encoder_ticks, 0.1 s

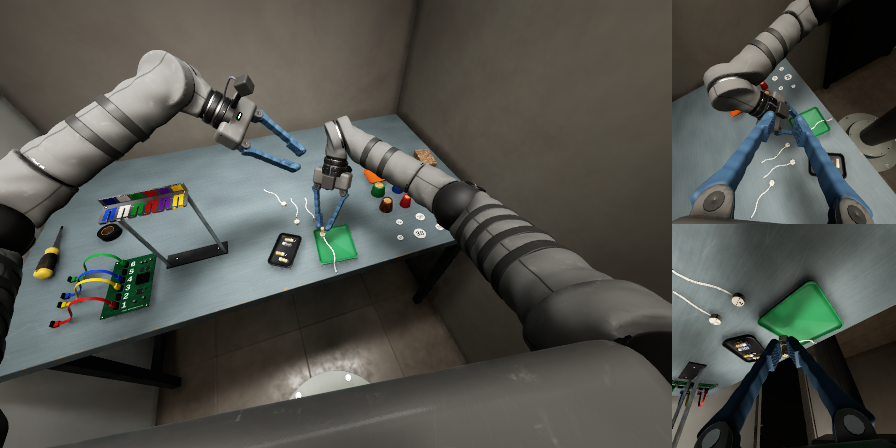R joints 64 14 -63 61 -139 131 25, 533 -49 67, -46 26 -85, -48 -88 -1, 9. L joints 80 34 -69 88 140 -82 129, 565 5 284, -8 -76 -65, -86 38 -34, 28. Camera 95 -12 620, 62 -10 -78, -16 -99 0
2781,2211,1330,2740,470,3543,2329,9,2953,2439,1259,3045,3636,1118,3517,28

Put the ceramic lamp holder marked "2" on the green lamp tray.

2776,2211,1332,2742,468,3536,2332,0,2952,2440,1260,3046,3635,1120,3516,28
